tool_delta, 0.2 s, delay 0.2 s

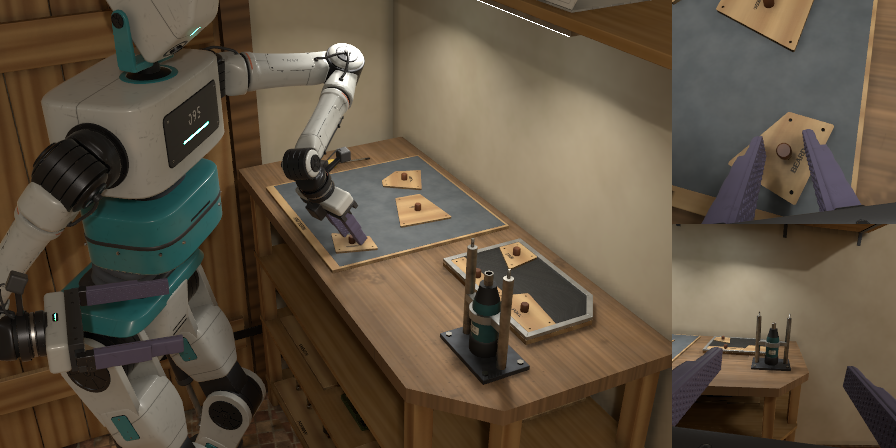R -265 677 959, 95 7 32, 31 6 -95, 128. L 9 890 1548, 38 85 37, 69 1 -73, 40. Camera 925, -1 49 87, 100 3 0

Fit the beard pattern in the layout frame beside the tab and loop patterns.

R500500500500500500500 L500500500500500500460
